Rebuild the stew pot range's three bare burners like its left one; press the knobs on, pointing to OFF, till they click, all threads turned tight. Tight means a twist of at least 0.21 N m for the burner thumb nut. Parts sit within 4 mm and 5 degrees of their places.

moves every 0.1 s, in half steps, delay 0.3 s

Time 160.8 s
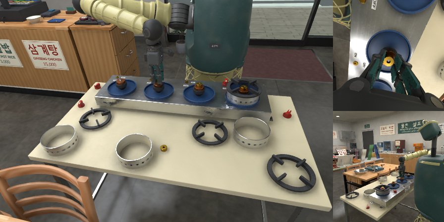C539 R481629473500600499467500405025e390556549

R502500500500602502500e502494498
R502500500500602502500
R502500500500602500500
R500500498498602502500e504490500
R500500498500602502500
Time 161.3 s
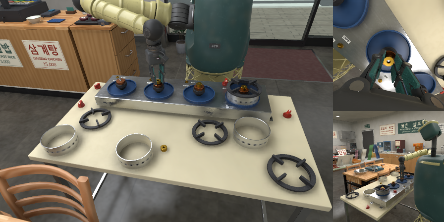C539 R481629473500600500403500475025e390553549

R500500498500602502500e504490498
R500500500500602502500
R500500500500602502500e504488500
R500500500500602502500
R500500500500602502500e504488500
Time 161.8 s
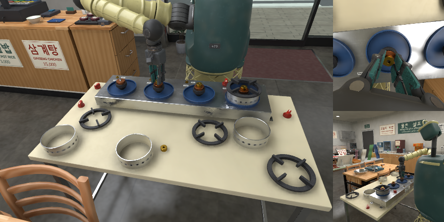C539 R481629473500600500425500566025e391550549

R500500500500602502500
R498500500500602502500e508488497
R498500500500574502500
R498500500500532502500
hold
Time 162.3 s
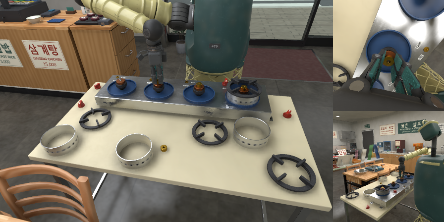C539 R481629473501600500513500599025e392547550

hold
R498500500500500502512
hold
hold
hold
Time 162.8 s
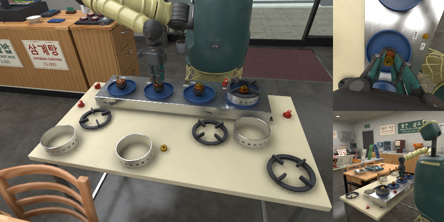C539 R481629473500600500537500593025e393546550

R502500500500488500500
R502500500500452500500e498510498
R502500500502416500500
R502500500502400498500e494514499
R502498500500398498500
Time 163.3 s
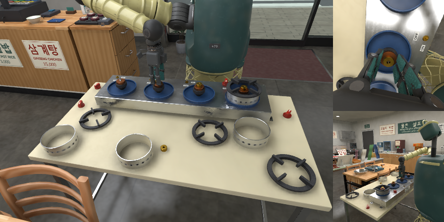C539 R481630473500600500529500596037e393546550

R500500502500398500500e494514501
R500500500500398500500
R502500500500398498500
R502498500500398498500e496512500
R500500500500398500500
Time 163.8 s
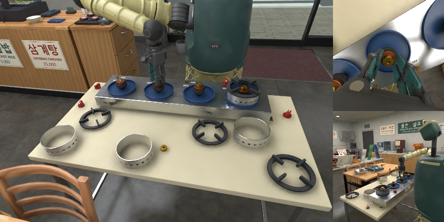C539 R481630473499600500439500579037e392549549

R500500500500398500500e498514498
R502500500500398500500
R502500500500398500500
R502500500502400500500e494512499
R502500500502400498500
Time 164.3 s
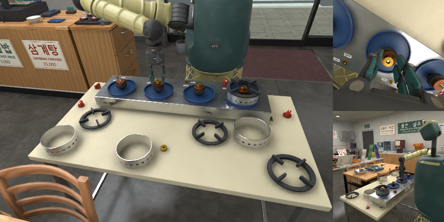C539 R481629473500600499400500493037e391552549

R500500500500398498500
R500498500500398500500e496510500
R502498502500398500500
R502500500500398498500
R500500500500398498500e498510500
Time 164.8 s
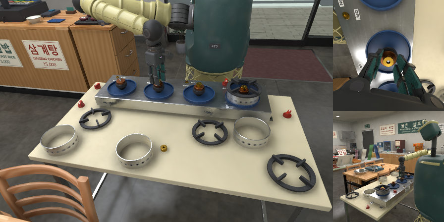C539 R481630473500600500450500413037e390555549

R500500500500398500500
R502500500500398500500e498510498
R502500500500398498500
R500500500500400498500
R500498500500400500500e498506498
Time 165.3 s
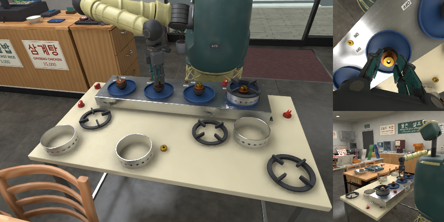C539 R481630473500600500544500410037e389557549

R502500500500398500500
R502500500500398500500e500508496
R502500500500398500500
R502500500502398498500e498510498
R502498500502400498500
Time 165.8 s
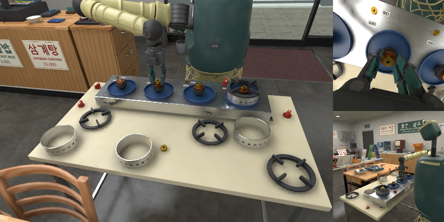C539 R481630473500600500599500486037e389559549

R500500500500430500500
R500500500500470500500
hold
R502498500500500500463
hold
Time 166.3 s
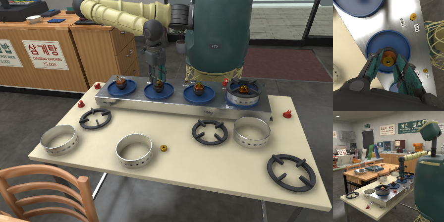C539 R481630473500600500579500562037e389561548

R500500500
hold
hold
hold
R502500500500544500500e498504500
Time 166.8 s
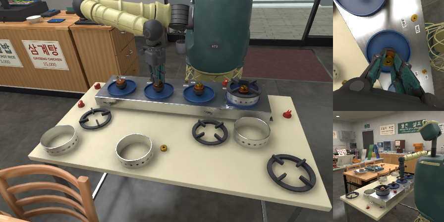C539 R481629473500600500578500563023e389561548

R502500500500588500500
R502500500500600502500
R502500500500602502500e500494502
R502500500500602502500
R502500502498602502500
R502500502498602502500e500494502
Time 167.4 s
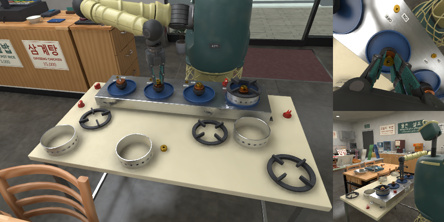C539 R481629473500600501599500515023e389560548

R502500500500602502500
R502500500500602500500
R502500500500602500500e502498500
R502500500500602502500
R502500500500600502500
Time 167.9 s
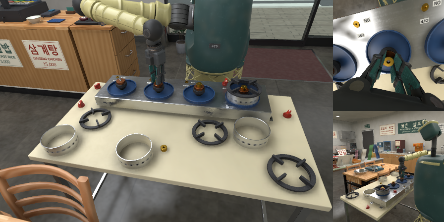C539 R481630473500600500567500426023e389558549

R502500500500602502500e502490500
R502500500500602500500
R502500500500602500500e502494500
R502500500500602502500
R502500500500602502500e500494500
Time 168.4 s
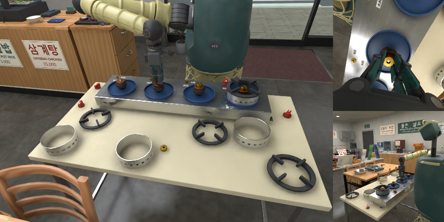C539 R481630473500600500477500403023e390556549

R502500500500602502500
R500500500500602502500
R500500500498602502500e502492502
R500500500498602502500
R500500500500602502500e504490498
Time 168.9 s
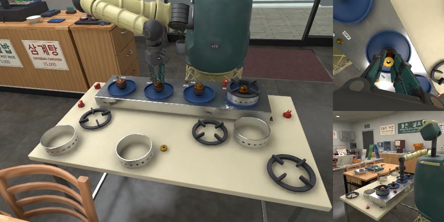C539 R481630473500600500406500465023e391553549

R500500500500602502500
R500500500500602502500e504488498
R500500500500602502500
R500500500500602502500e506488497
R500500500500602502500
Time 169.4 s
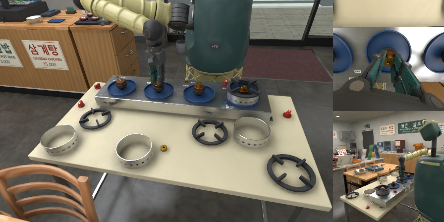C539 R481630473500600500419500559023e391550549

R500500500500602502500e504488500
R500500500500602502500
R500500500500574502500
R500500500500532502500
hold
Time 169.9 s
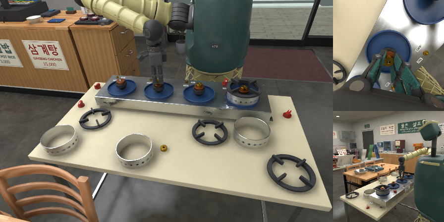C539 R481630473500600500504500600023e392547549

hold
R500500500500500500514
hold
hold
hold
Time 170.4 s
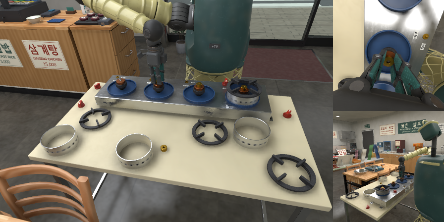C539 R481630473500600500537500593023e393545549

R502500500500490500500e498508498
R500500500500452500500e496512498
R500500500500416500500
R502498500500400500500e496512498
R502500500500398500500
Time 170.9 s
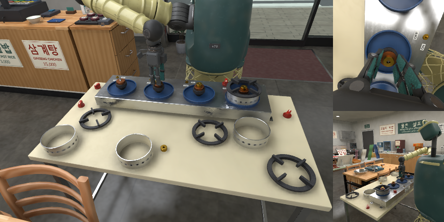C539 R481630473500600500534500594037e393546549

R500500500502398498500e498514498
R500498500502398498500
R502500500500398500500e496512498
R502500500500400500500
R502500500500398500500e496514498
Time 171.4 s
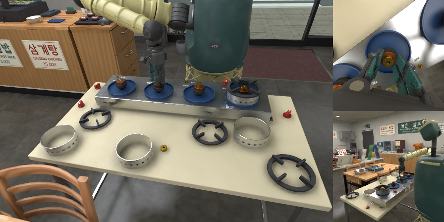C539 R481630473500600500447500585037e392549549

R502500500500398498500
R500500502500398498500
R500500500500398500500e496510500
R502500500500400500500
R502500500500398500500e498510498
